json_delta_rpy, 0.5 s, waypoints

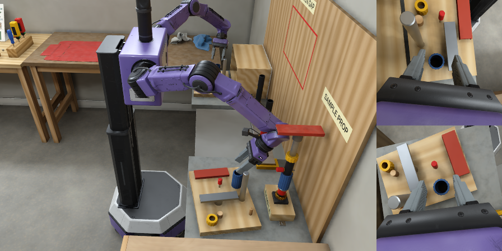R 464 -425 943, -57 0 -82, 0 100 0, 55. L 411 555 946, -15 -56 -82, -97 26 0, 56. Base. Camera 283 -1321 1808, -2 80 -60, 100 4 1

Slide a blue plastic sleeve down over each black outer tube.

{"right": {"position": {"x": 2.6, "y": 0.6, "z": -55.1}}, "left": {"position": {"x": 1.9, "y": 1.0, "z": -56.4}}}
